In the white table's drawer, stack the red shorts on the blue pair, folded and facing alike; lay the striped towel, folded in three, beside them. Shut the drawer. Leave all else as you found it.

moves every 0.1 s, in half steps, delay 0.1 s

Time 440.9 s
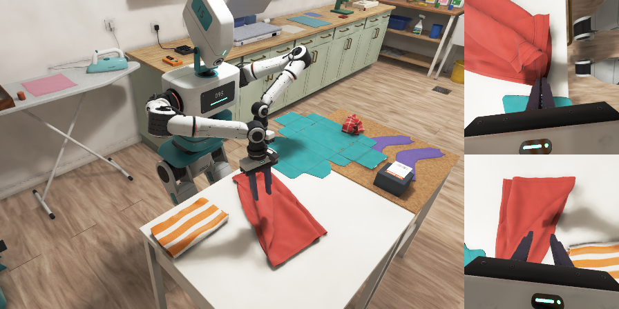C536 R534706472516598492413510451045e449630472 L540731550508598481428518567003e579622605

R490504572509504505500
R491504570509504505500
R489506568509504505500
R489506563507504504500
R489506561507504504500
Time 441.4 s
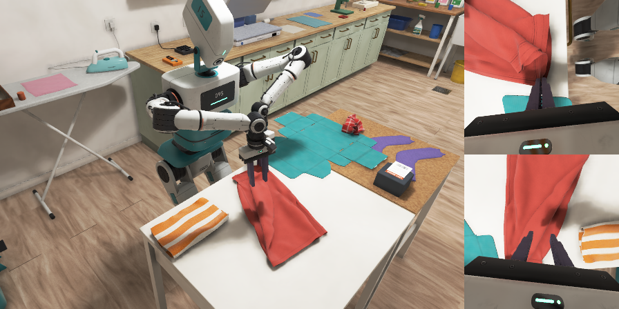C536 R532707492511599499411510455045e452628474 L540731550508598481428518567003e579622605

R490508559507502504500
R490510551505502504500
R494506529504502501500
R497500510
hold
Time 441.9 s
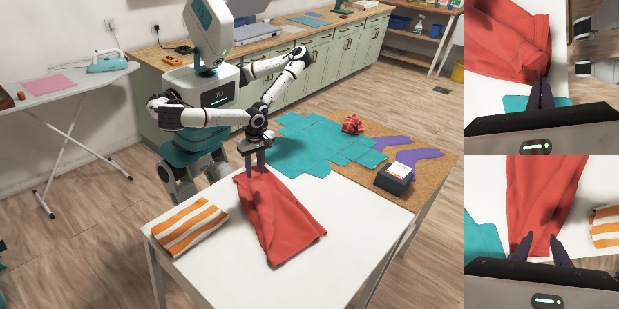C536 R529709506509600503410509458045e455627475 L540731550508598481428518567003e579622605

hold
R507508510501504502500
R514518523503510505497
R517524528504512507500
R517526528504514507500
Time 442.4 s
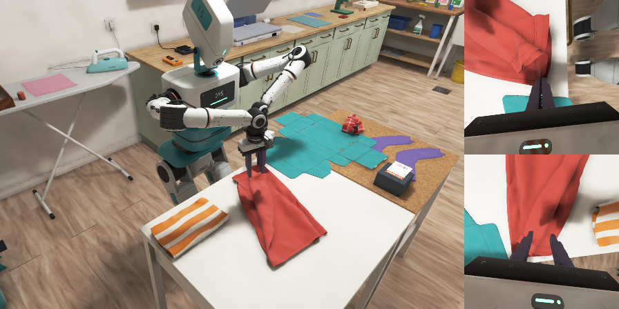C536 R531710508507600505408508462045e458628476 L540731550508598481428518567003e579622605

R518528526504514507500
R518532526504516507496
R514534523504516507500
R511536520505516505500
R508538515505514505500
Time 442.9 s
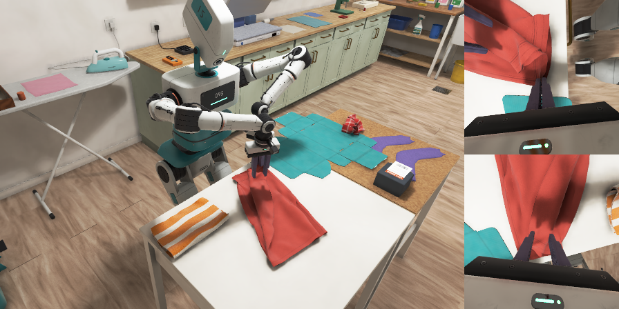C536 R535719515500600508403502475038e469632480 L540731550508598481428518567003e579622605

R508538508503512505500
R507538506503510503500e515512506
R505536505502508499497e508512502
R501534502502506499500
R501532502
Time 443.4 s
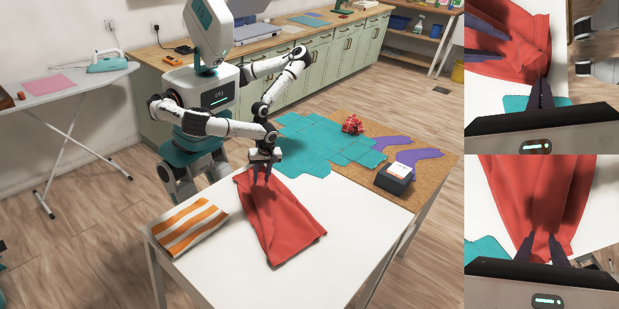C536 R537729518498599512401500486038e474637481 L540731550508598481428518567003e579622605

R502518501500502500500
R500506500
hold
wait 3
R500502500
hold
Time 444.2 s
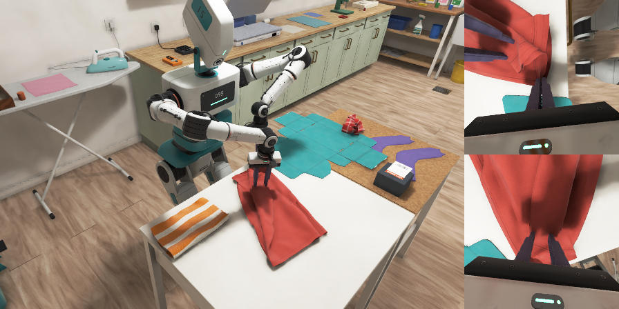C536 R537733518498599512401500488035e474639481 L540731550508598481428518567003e579622605

R500504500
hold
R500502500
R500502500
R500504500500500500492
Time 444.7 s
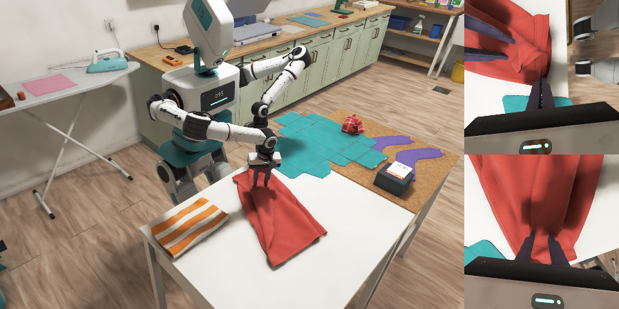C536 R537734518498599512401500488035e474640481 L540731550508598481428518567003e579622605

R500506500
R500506500
hold
R500504500
hold
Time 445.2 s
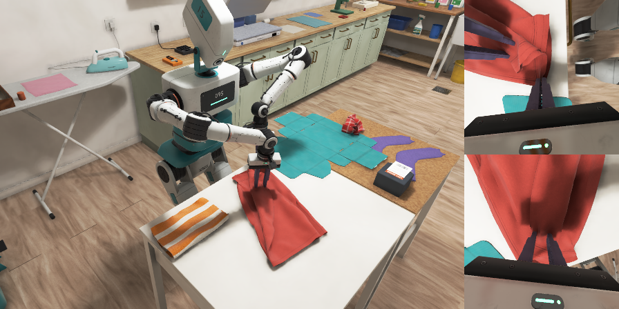C536 R537735518498599512401500488027e475640481 L540731550508598481428518567003e579622605

R500504500500500500493
hold
hold
R500504500
R500504500500500500492
hold
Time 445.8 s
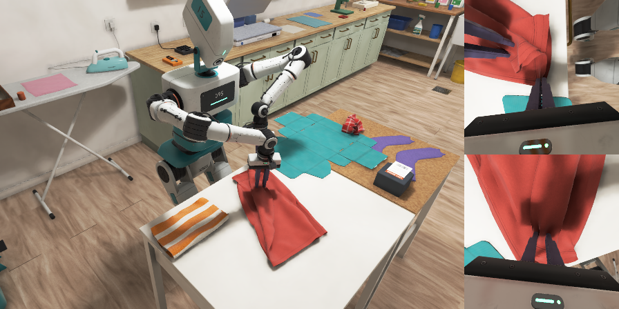C536 R538735518498599512401500488013e475640481 L540731550508598481428518567003e579622605

hold
R500506500
R500506500500500500495
hold
R498504501
hold
R498504499502500501495
